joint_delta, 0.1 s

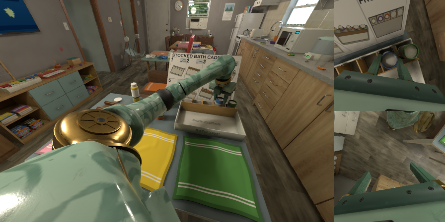R joints 141 62 -101 117 -109 129 -170, 400 -286 238, 0 0 -100, 0 100 0, 110. L joints 74 42 -34 74 89 -121 -113, 650 420 91, 34 9 -94, 27 -96 1, 42. Torso joints 256. Base. Head 62 38. Camera 142 76 433, 37 70 -61, 88 -47 0

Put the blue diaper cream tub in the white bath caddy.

L497501500503499502501488 B500500500 E500500
